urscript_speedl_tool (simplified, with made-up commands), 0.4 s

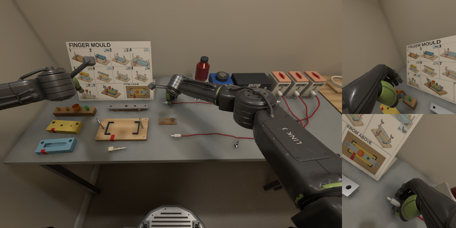R -11 555 557, -8 100 -1, -5 1 100, 24, tips 15 27 124, 21 66 126, 4 67 125, -12 67 121, -27 69 109. L -363 354 434, -8 89 46, 75 36 -56, 25, tips 15 -27 124, 21 -66 125, 4 -67 125, -12 -67 121, -27 -69 109. Base. Head 0 50. Camera 574, 0 77 64, 100 0 0

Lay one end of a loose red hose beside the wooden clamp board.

right: speedl(in_tool([0.002, 0.000, 0.021, 0.00, 0.00, 0.00]), a=5)
right: rq_move(232)
right: set_thumb([0.000, 0.012, 0.000])
right: set_index([0.000, -0.019, 0.000])
right: set_middle([0.000, -0.016, 0.000])
right: set_ring([0.000, -0.016, 0.000])
right: set_little([0.000, -0.017, 0.000])
left: speedl(in_tool([0.000, 0.000, 0.000, 0.00, 0.00, 0.00]), a=5)
left: rq_move(188)
left: set_thumb([0.000, 0.000, 0.000])
left: set_index([0.000, 0.000, 0.000])
left: set_middle([0.000, 0.000, 0.000])
left: set_ring([0.000, 0.000, 0.000])
left: set_little([0.000, 0.000, 0.000])
set_base([0.000, 0.000, 0.000])
set_head([0.00, 0.00])
